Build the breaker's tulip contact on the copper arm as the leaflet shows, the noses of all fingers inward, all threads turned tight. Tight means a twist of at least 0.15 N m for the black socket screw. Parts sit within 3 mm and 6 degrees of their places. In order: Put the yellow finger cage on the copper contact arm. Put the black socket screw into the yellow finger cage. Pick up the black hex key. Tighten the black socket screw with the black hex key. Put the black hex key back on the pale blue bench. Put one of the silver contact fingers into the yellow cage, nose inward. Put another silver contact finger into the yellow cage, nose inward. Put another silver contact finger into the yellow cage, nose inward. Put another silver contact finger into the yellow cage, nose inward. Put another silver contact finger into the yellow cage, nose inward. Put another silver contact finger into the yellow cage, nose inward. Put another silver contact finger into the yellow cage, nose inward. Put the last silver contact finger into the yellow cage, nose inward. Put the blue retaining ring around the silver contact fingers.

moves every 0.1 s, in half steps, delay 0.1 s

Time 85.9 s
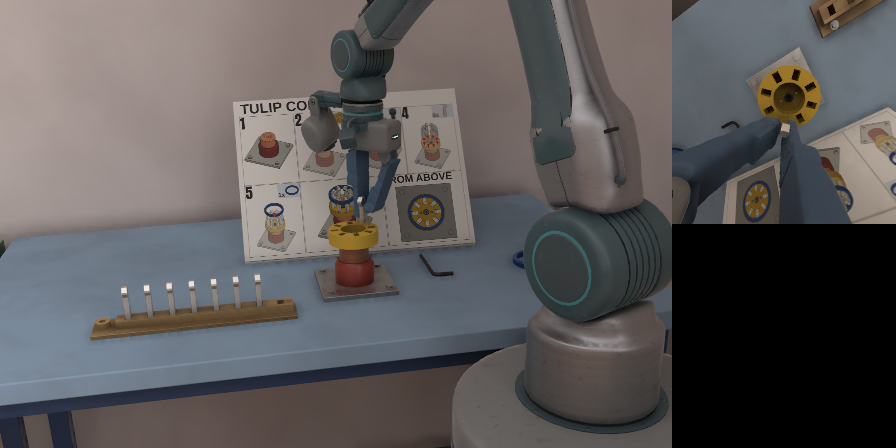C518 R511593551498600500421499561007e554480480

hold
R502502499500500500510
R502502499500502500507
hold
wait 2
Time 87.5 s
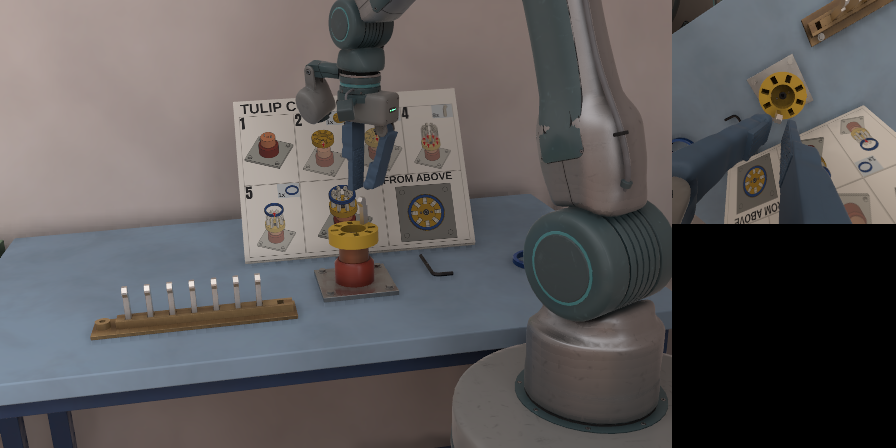C518 R507580550494600506418491557017e558478474

R415492443546458526500
R410500438537454519500
R406512433518452503500
R405522425500450487500
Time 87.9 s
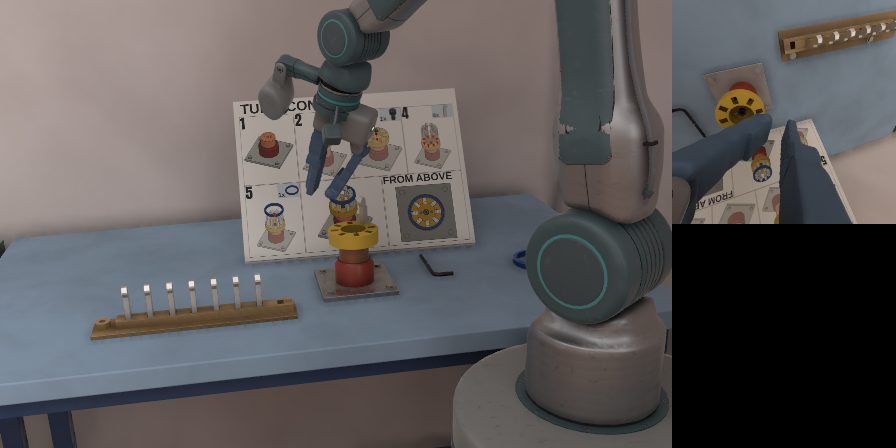C518 R489579537474592530409466523017e565475459

R413532425483452470500
R427540431472458460500
R443550444470466462500
R458562456473474469500
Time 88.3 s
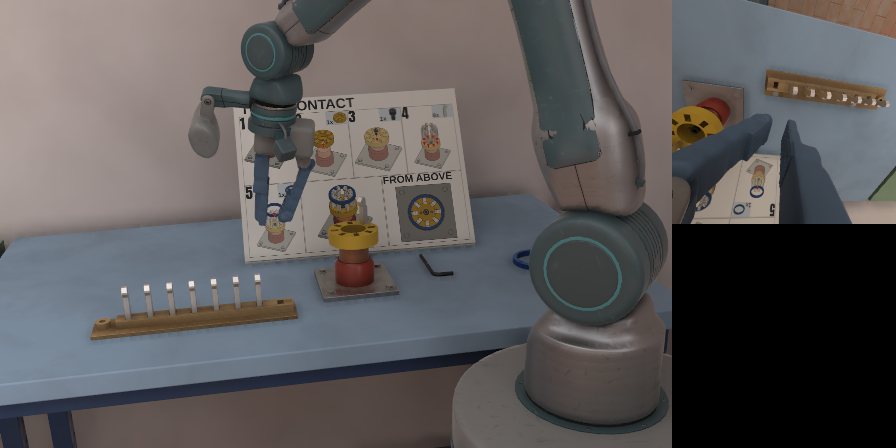C518 R471586523489599511401490494017e551478466

R479574473483486483500
R495580489
R505572497498500500500
R504560499
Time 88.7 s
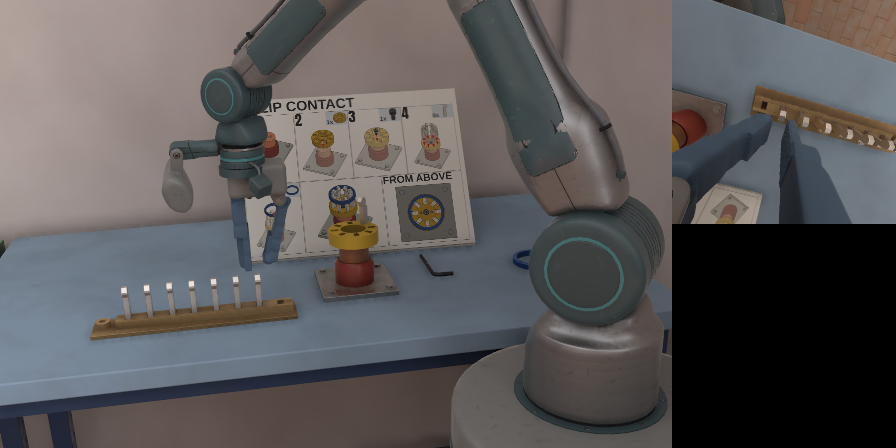C518 R467605518500600500401500485017e533486476

R504542499
R506522499
R506506499
hold
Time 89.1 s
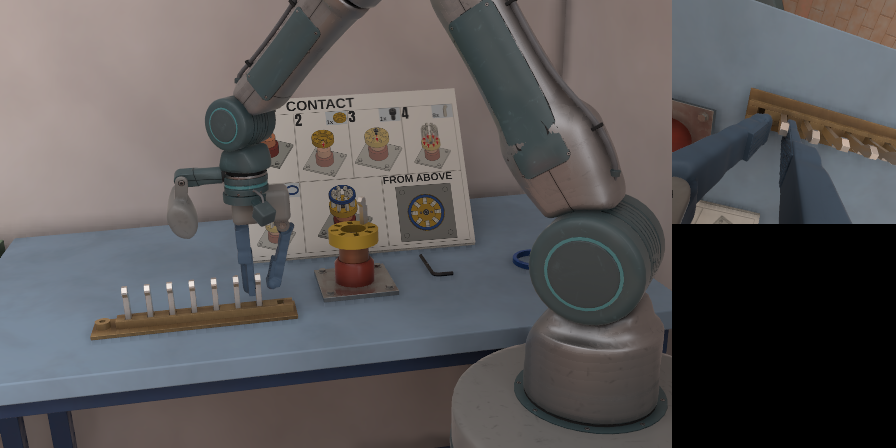C518 R467611519500600500401500486017e530488478

hold
R500498498500500500483
hold
hold
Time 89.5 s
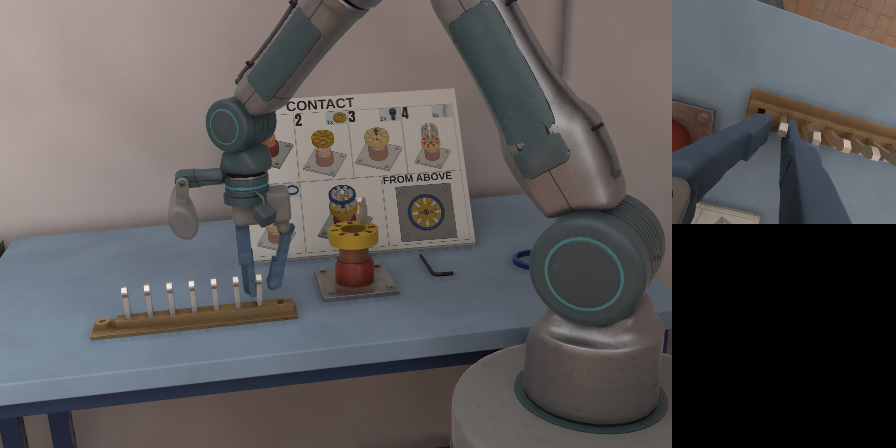C518 R467611519500600500401500486017e530488478

R502496498
hold
hold
hold
hold
